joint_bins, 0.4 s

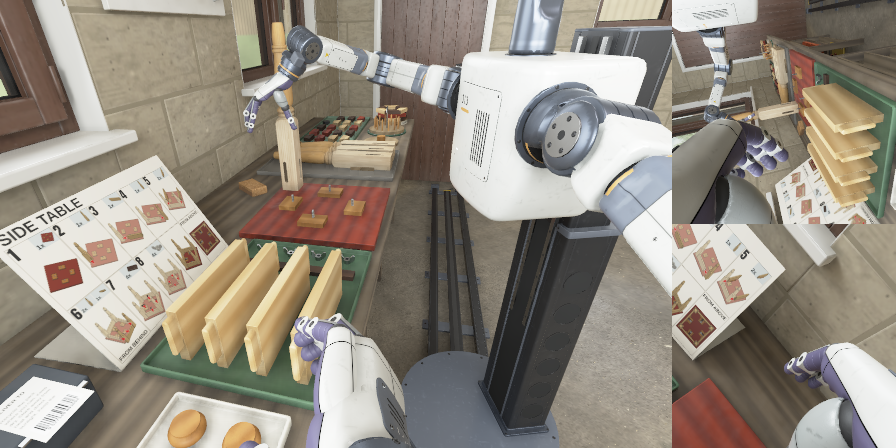R joints 101 72 -83 112 -104 77 -139, 541 -337 1063, 0 0 -100, 100 0 0, 96, tips 15 -12 123, 21 106 124, 4 106 125, -13 107 122, -28 104 102. L joints 13 74 5 77 139 -98 -145, 471 464 1021, 67 -53 -53, 58 81 -7, 73, tips 15 -3 125, 21 -91 126, 4 -91 126, -12 -91 122, -27 -91 109. Torso joints 648. Base. Camera 440 653 1284, -6 -88 -47, -100 8 -3

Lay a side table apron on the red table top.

128 128 128 128 128 128 128 255 128 128 128 128 128 128 128 128 128 128 128 128 128 128 128 128 128 128 128 128 128 128 192 128 128 128 128 128 128 128 128 128 128 128 128 128 128 128 128 132 140 152
